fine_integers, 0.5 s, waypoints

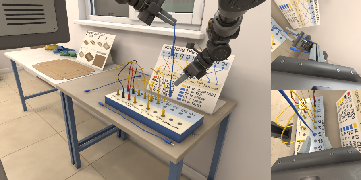R 592 -204 918, -11 63 -77, 99 17 0, 36. L 550 -170 1162, 73 -48 -49, 35 -35 87, 2. Base. Camera -83 -601 1208, 65 64 -40, 70 -71 1
59157,-20350,91804,-16405,-19499,-5956,3569,55038,-16988,116223,19448,9208,6484,217,0,0,0

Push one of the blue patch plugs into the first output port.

57780,-18863,87732,-16549,-19331,-5302,3569,55031,-16986,116232,19461,9186,6468,3,12,0,0
